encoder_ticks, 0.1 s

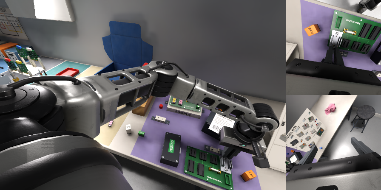R joints 16 104 26 121 -90 92 54, 377 -404 1278, 62 -25 -74, -37 -93 0, 110. L joints 77 12 -97 73 -100 77 -90, 482 25 865, 0 0 -100, -46 89 0, 8. Torso joints 461. Base. Head 48 40. Camera 97 63 1344, 51 57 -64, 75 -67 0
2227,3237,2339,3430,1024,3100,2661,110,2919,2184,942,2874,914,2922,1027,8,461,0,0,2048,2597,2503

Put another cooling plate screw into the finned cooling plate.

2227,3237,2339,3430,1024,3100,2661,110,2909,2180,937,2864,908,2911,1024,0,461,0,0,2048,2597,2503
